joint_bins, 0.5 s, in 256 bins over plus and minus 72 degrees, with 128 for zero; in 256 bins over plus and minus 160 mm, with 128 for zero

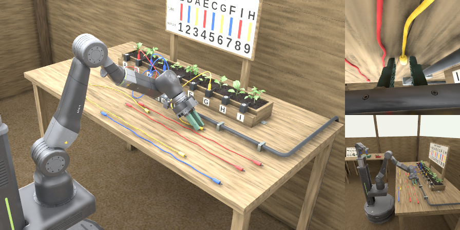R joints 11 33 87 -54 53 -83, 586 -286 18, 16 -68 -71, 97 23 0, 24. Torso joints 187. Base. Camera -504 -1163 866, 63 59 -50, 70 -71 4

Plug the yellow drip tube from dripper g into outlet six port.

128 127 127 129 129 128 0 128 128 128 128
